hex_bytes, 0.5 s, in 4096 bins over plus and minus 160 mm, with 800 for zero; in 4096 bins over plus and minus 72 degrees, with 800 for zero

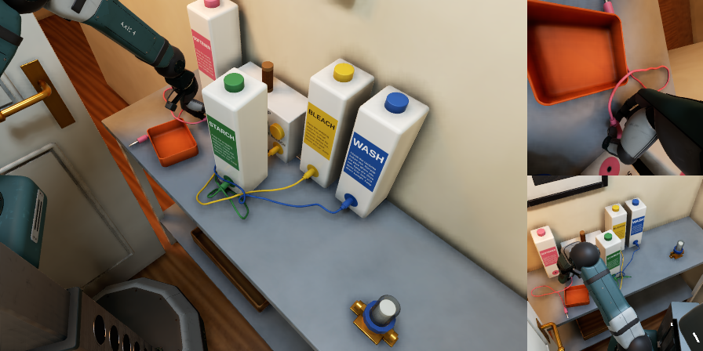R -163 728 751, 68 73 -9, -57 60 57, 4, tips 19 34 106, 18 59 108, 6 46 63. Base. Camera 760, -1 80 60, 100 1 0

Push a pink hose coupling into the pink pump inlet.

87A6EF8A782C7A87DCFFF800800800800800800800800800800800800
